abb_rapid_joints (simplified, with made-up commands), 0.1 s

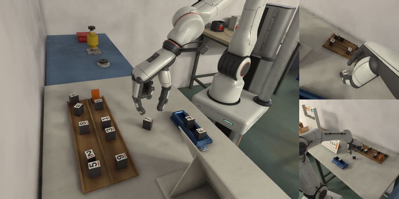R joints 6 -8 124 -14 32 16, 570 -32 934, 3 15 -99, 92 -38 -3, 24, tips 21 34 177, 22 98 178, 9 62 106, -14 57 94, -31 55 84. Torso joints 393. Base. Camera 966 332 1316, -61 -58 -54, -72 69 7
MoveAbsJ [6.1,-8.3,124.5,-14.2,32.4,15.6], v10, fine, tool0;
g_MoveTo 24.1;
Set_thumb [20.9,34.5,176.8];
Set_index [21.9,97.8,177.7];
Set_middle [8.8,62.1,105.8];
Set_ring [-13.9,57.0,93.7];
Set_little [-30.6,55.5,84.3];
Set_torso [393.4];
Set_base [0.0,0.0,0.0];

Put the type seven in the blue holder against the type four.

MoveAbsJ [0.7,-7.4,123.4,-34.7,38.6,38.7], v1000, fine, tool0;
g_MoveTo 24.2;
Set_thumb [20.9,34.3,176.8];
Set_index [21.7,98.0,177.7];
Set_middle [8.7,62.0,105.8];
Set_ring [-14.0,57.1,93.6];
Set_little [-30.2,55.6,84.2];
